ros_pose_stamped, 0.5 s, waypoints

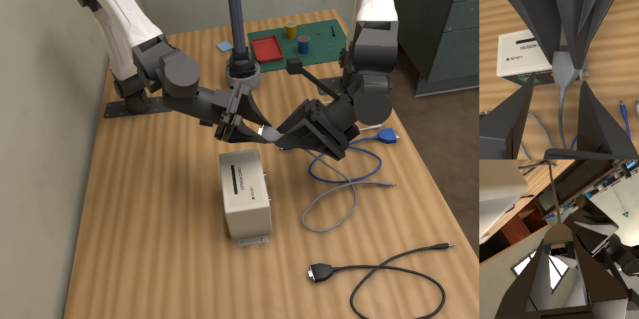R 372 36 163, 21 91 -37, -87 35 35, 30. L 381 69 162, 12 -75 -65, -93 14 -33, 54. Camera 906 24 709, -65 -5 -76, 4 99 -10
right_pose: {position: {x: 0.3724, y: 0.0362, z: 0.1629}, orientation: {x: -0.378, y: 0.735, z: 0.429, w: 0.365}}
right_gripper: {position: 0.0302}
left_pose: {position: {x: 0.3809, y: 0.0694, z: 0.1618}, orientation: {x: 0.540, y: -0.730, z: 0.372, w: 0.194}}
left_gripper: {position: 0.0535}

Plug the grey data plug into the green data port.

right_pose: {position: {x: 0.3742, y: 0.0382, z: 0.1622}, orientation: {x: -0.229, y: 0.771, z: 0.499, w: 0.322}}
right_gripper: {position: 0.0202}
left_pose: {position: {x: 0.3774, y: 0.0654, z: 0.1684}, orientation: {x: 0.488, y: -0.728, z: 0.463, w: 0.135}}
left_gripper: {position: 0.0455}
